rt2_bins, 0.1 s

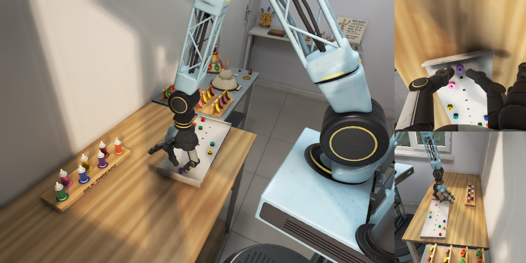R 516 73 55, 1 0 -100, 100 0 1, 26, tips 0 -26 176, 30 125 157, 0 23 178, -30 125 157. Camera 94 637 713, 44 -69 -58, -81 -58 6

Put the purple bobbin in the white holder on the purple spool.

0 128 128 125 128 128 128 212 128 128 128 128 128 128 128 128 128 128 128 128
